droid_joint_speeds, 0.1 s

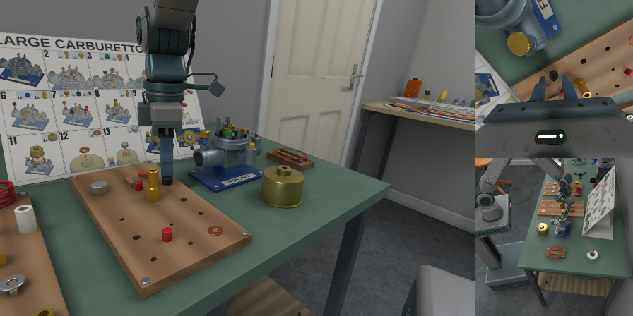R joints -13 40 -35 98 28 52 99, 581 -108 37, 0 0 -100, -73 68 0, 31. Torso joints 484. Camera 236 237 243, 46 -81 -36, -85 -52 7

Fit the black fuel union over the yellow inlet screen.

[0.03, 0.07, 0.05, 0.02, 0.05, -0.09, -0.04, 0.72, 0.000]
